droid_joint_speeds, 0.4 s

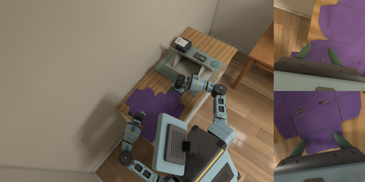R joints 110 60 -75 90 101 -86 -68, 543 -340 17, -3 31 -95, 99 11 0, 94. L joints 134 18 -100 86 91 -76 77, 595 47 67, 22 -7 -97, 14 -98 10, 60. Torso joints 320. Base. Camera 122 207 1562, 41 -20 -89, -68 -72 -16

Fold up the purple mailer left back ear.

[-0.01, 0.00, 0.00, 0.00, 0.00, 0.01, 0.00, 0.13, -0.04, 0.04, -0.12, 0.13, -0.08, 0.12, 0.20, 0.46, 0.003, 0.000, 0.000, 0.000]
